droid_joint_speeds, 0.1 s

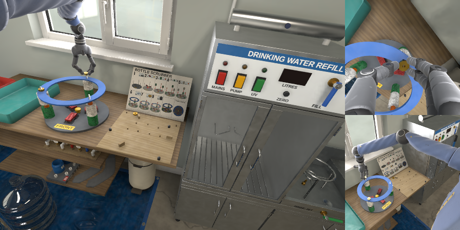R joints 96 7 -127 50 -64 27 -162, 1010 -99 238, 0 -1 -100, 49 -87 1, 17, tips 0 -20 176, 15 20 178, -15 21 178. Torso joints 889. Base. Camera -155 -596 760, 82 -8 -57, -1 -99 11

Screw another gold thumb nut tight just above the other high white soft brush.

[-0.02, 0.01, 0.00, 0.02, 0.02, -0.03, 0.02, 0.98, 0.000, 0.000, 0.000, 0.000, 0.000, 0.000, 0.000, 0.000, 0.000, 0.000, 0.000, 0.000, 0.00]
